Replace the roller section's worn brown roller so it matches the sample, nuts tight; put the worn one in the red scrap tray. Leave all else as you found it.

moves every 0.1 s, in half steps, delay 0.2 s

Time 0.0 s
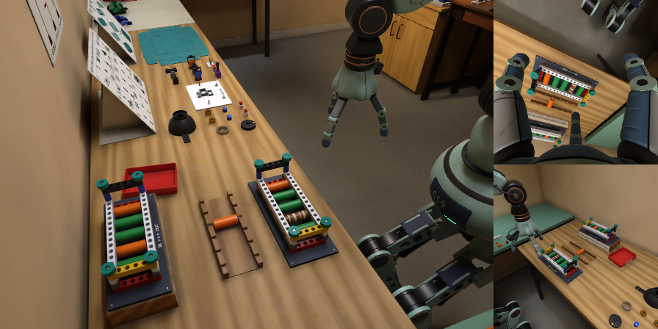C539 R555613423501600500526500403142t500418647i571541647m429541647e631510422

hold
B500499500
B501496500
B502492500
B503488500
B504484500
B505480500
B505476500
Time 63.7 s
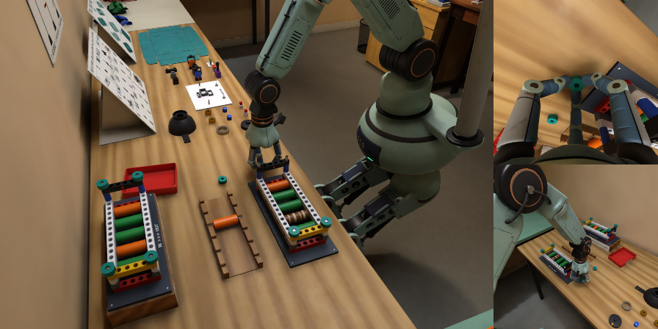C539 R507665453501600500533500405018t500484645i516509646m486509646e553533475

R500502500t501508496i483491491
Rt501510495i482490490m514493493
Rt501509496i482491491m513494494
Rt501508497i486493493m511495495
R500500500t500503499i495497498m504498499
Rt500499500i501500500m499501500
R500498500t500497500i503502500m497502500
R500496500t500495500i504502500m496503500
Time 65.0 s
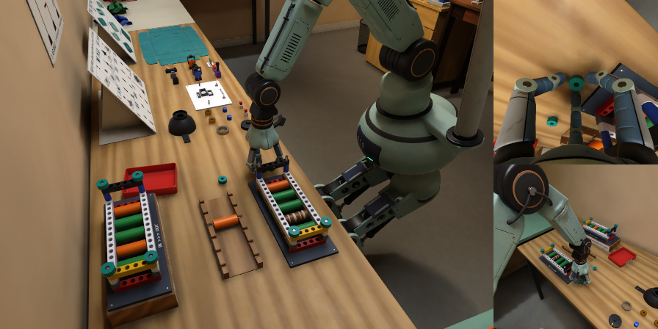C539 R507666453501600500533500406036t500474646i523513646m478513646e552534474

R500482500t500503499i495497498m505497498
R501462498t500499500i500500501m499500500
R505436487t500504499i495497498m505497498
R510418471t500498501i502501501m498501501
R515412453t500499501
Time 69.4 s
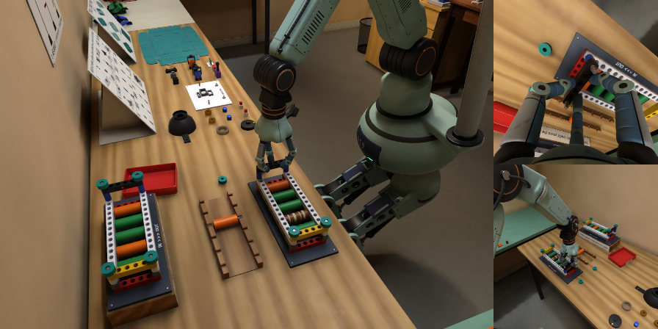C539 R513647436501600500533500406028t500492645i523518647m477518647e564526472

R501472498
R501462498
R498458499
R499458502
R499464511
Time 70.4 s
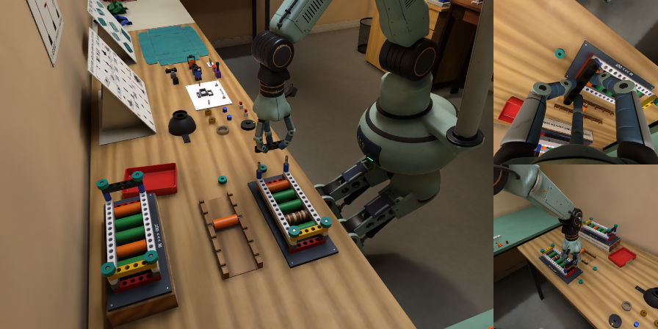C539 R512638446501600500533500406028t500493645i523519647m476519647e570521478

R491564585
R493572577
R493578565
R495572541
R499558522
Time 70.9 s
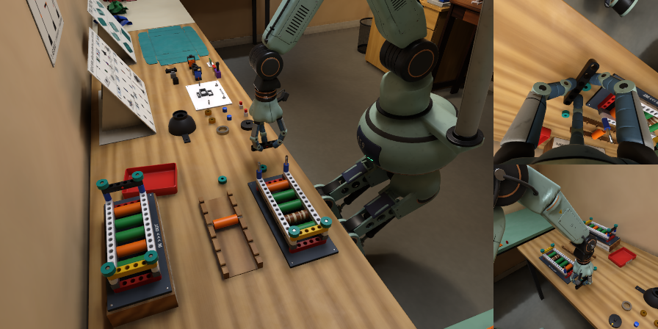C539 R510655468501600499533499406028t500493645i523519647m476519647e562524483

R501538507
R501520503
R500508500
hold
hold
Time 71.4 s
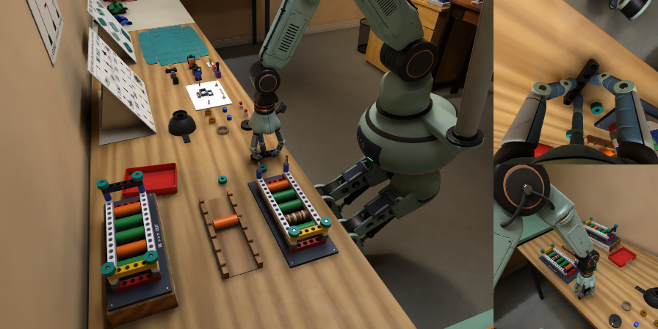C539 R509667472501600500533500406028t500493645i523519647m476519647e553531483

Rt500509495i499496499m501496499
R501500498t500503499i500498500m500498500
Rt500499500i501500500m499500500
R502500497t500496500i503501500m497501500
R500502496t500495500i505502500m495502500
R500500496t500482500i508500500m492501500
R500500496i505498500m495499500
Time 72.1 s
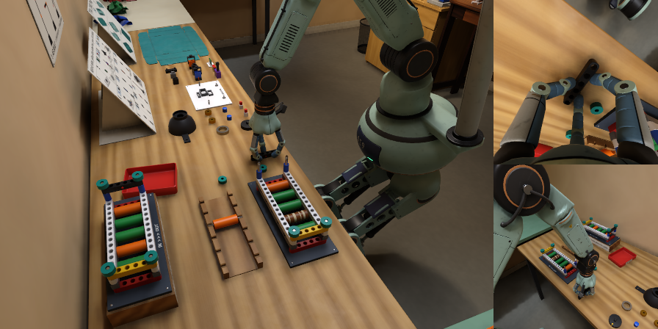C539 R509667472501600500533500406031t500491646i523520647m476520647e553531482

R503500495t500488501i500495500m500496500
R503500495i495494500m505494500
R501500494i493495499m507494499
hold
hold
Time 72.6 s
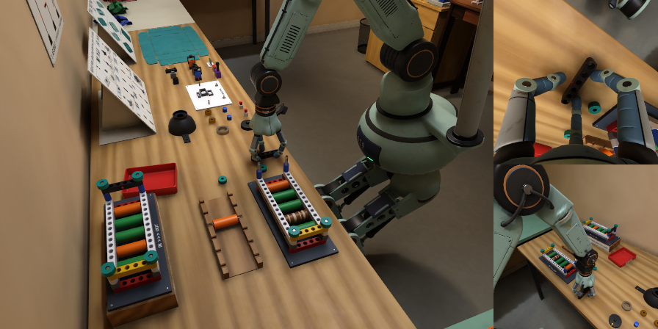C539 R510667471501600500533500406045t500474646i528517647m471518647e553531482

Ri499499500
Rm501499500
hold
R500494500t500501500i499499500
R500480500t500505499i494496498m505497499
R500462496t500501500i499499500m500499500
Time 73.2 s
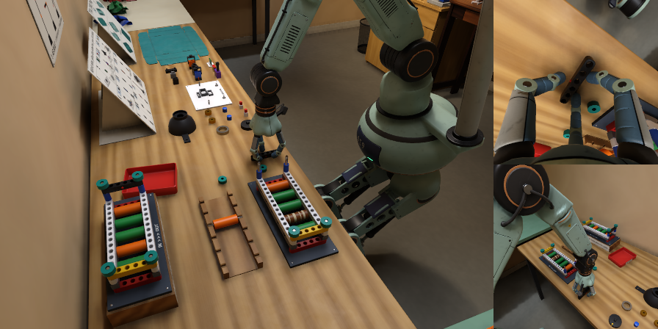C539 R510667470501600500533500406037t500474647i523514647m477514646e553531482

R499442486t500506498i493496497m507496498
R495430469t500499501i501501501m500500501
R492428445
R490434425t500498501
R485440413t500499500
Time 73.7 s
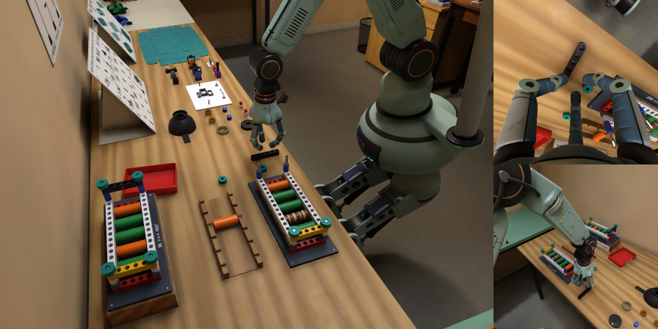C539 R509653465500600500533500406028t500477646i519511646m481511646e561525482

R485448409
R486458407
R487466410
R490478425
R492496445
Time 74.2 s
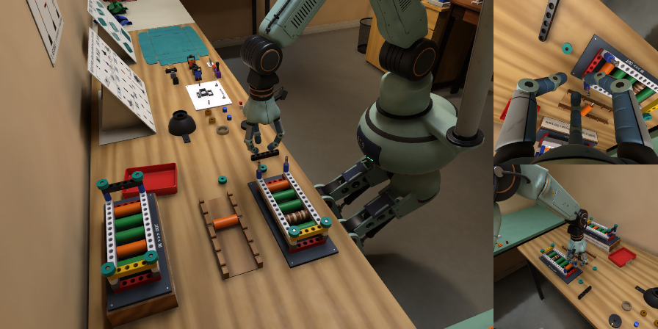C539 R505638441500600501533501406032t500476647i521512647m479512647e565524476

R495522469
R498542492
R500542500
R500532500
R500516500
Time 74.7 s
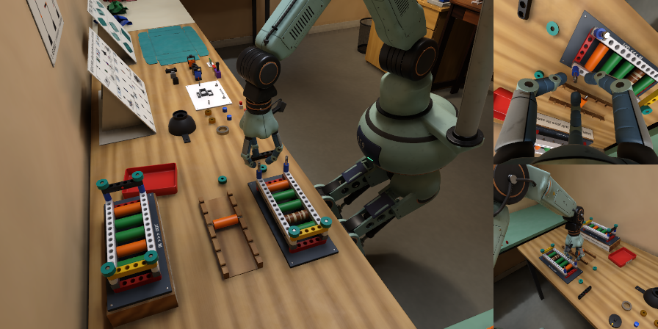C539 R504642431501600501533500406032t500476647i521512647m479512647e561528470

hold
hold
hold
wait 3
R500512500t500505500i496497500m505497500
R500524500
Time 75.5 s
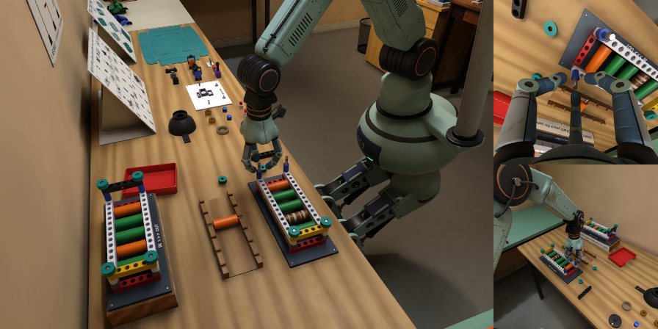C539 R504645431501600500533500406032t500476647i521512647m479512647e560529470

R499530502t500505500i495497500
R499528502t500505500i495497500m505497500
R500520500t500505500i495497500m505497500
R500510500t500505500i495497500m505497500
Rt500505500i495497500m505497500
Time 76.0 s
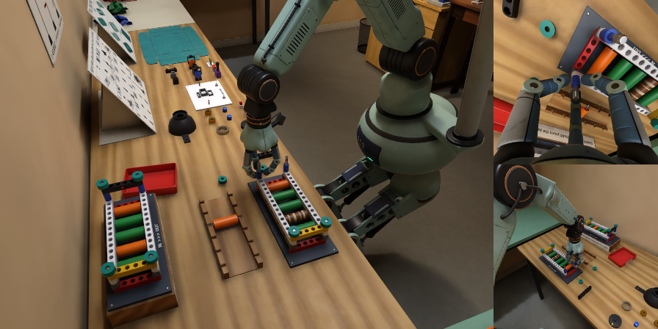C539 R504651432501600500533500406018t500482647i515509647m485509647e557532468

Rt500505500i495497500m505497500
Rt500502499i496498498m504498498
Rt500507496i490494494m510494494
Rt500512493i484491489m516491489
Rt500513493i483491489m517490489
Rm517491489
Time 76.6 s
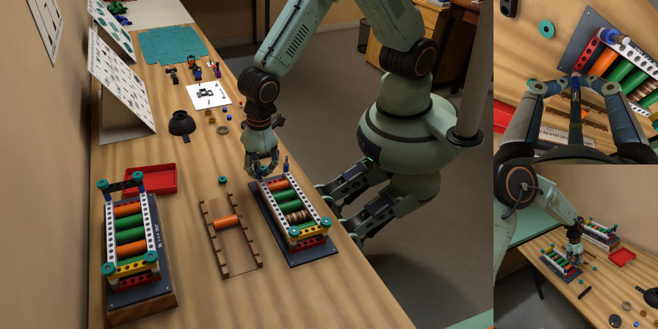C539 R504652432501600500533500406009t500487647i511506647m489506647e557532468

Rt500508496i489494494m512494493
hold
hold
R500486500
R500472500
R500462500
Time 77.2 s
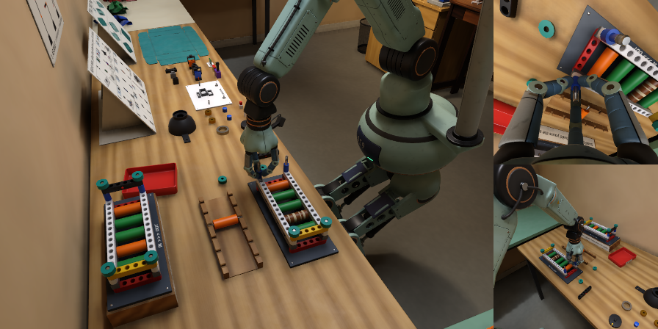C539 R504652432501600500533500406009t500487646i511506647m489506647e557532468

R500460500
R500458500
R501458498
R501458498
R500458500
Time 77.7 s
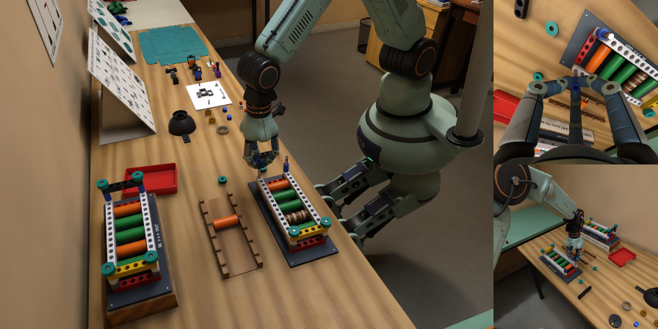C539 R504642432500600500533500406009t500487646i511506647m489506647e561528470

R497464505
R493478512
R487512527i488495493m512493493
R480544544
R476570551
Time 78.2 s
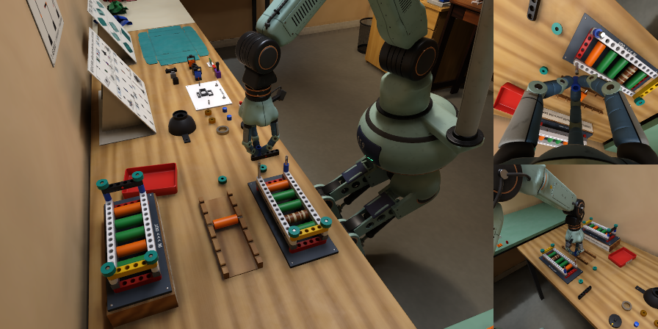C539 R503633433500600500533500406009t500487646i511506647m489506647e564525473

R476584551
R480590544502502501500i488494493m513493492
R485590535t500510495i486493492m515492491
R493578521t500511494i485492491m516491490
R497558510t500512493i484492490m517491489
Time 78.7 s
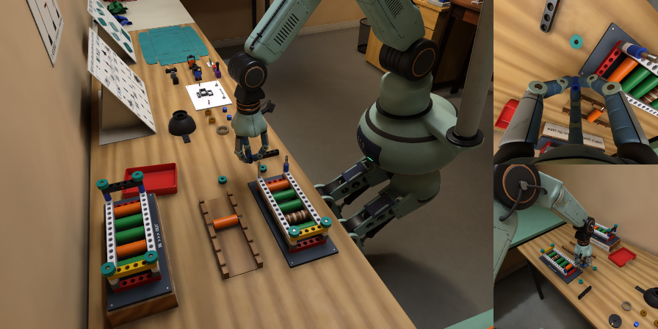C539 R498651445501600500532500405009t500487646i511506646m489506647e555532473

R498536503t500512494
R500518500
R500508500
hold
R500500500
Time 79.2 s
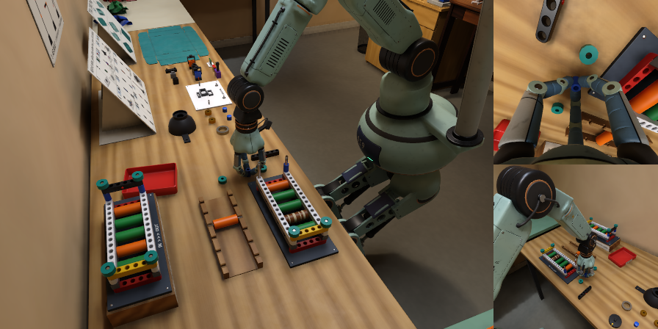C539 R496665448501600501532500405008t500487646i511506646m489506646e548539472

hold
Rt500509496i488494493m513493493
Rt500503499i496498498m504498498
R500498500t500499500i501501500m499501500
R500496500t500497500i503502500m497502500
R500496500t500495500i504502500m496502500
Rt500490500i508505500m491505500
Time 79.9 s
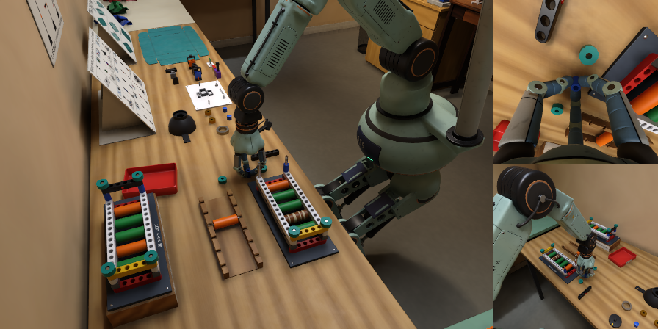C539 R496665448500600501532501405011t500487647i512507647m488506647e548539472

Rt500493500i507504500m493504500
Ri505503500
Ri502501500m499501500
R500496500t500498500i502501500m499501500
R500482500m499501500
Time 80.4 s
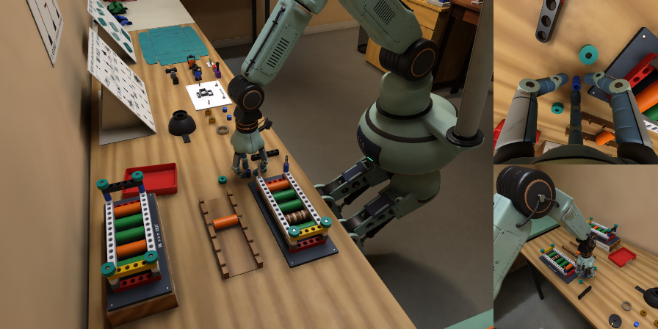C539 R496665448500600501532500405029t500477646i520511647m480511647e548538472

R503462499t500499500
R515440495
R529424489
R550420480
R566424473
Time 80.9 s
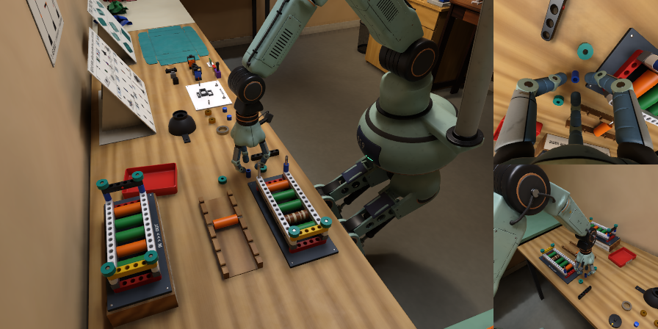C539 R497657447500600501532500405032t500476646i521512647m479512647e553534473

R577434470
R580444469
R569464475
R555484481
R530516487
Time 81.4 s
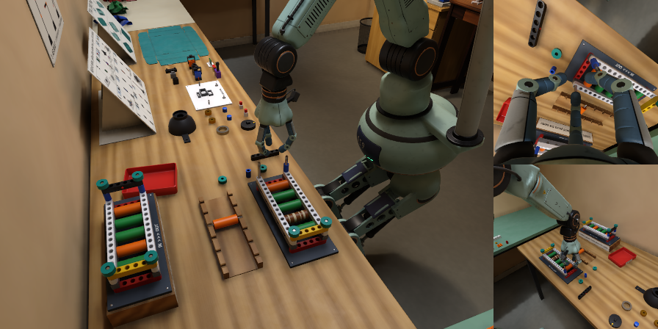C539 R515638441500600501532501405032t500476646i521512647m479512647e571520477

R510540494
R503548499
R500538500
R500520500
hold
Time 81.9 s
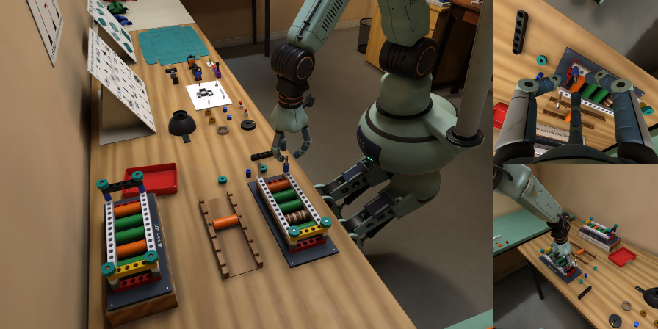C539 R523643438500600501532501405032t500476646i521512647m479512647e572520476

hold
hold
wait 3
R500512500t500505500i496498500m505497500
R499524502
R499528502i496498500
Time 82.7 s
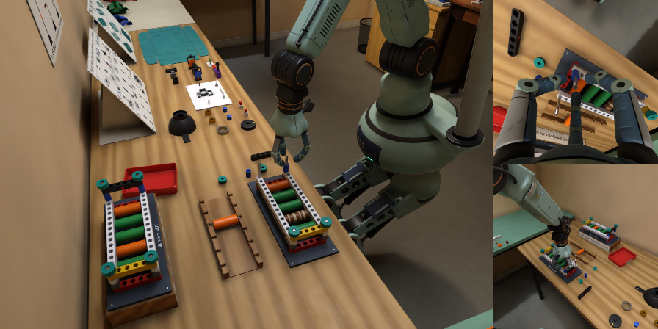C539 R523645438500600501532501405032t500476646i521512647m479512647e570521475

R500528500t500505500i496497500m505497500
R501520498t500505500i496497500m505497500
R500510500i496497500m505497500
Rt500505500i495498500m505497500
Rt500505500i495498500m505497500
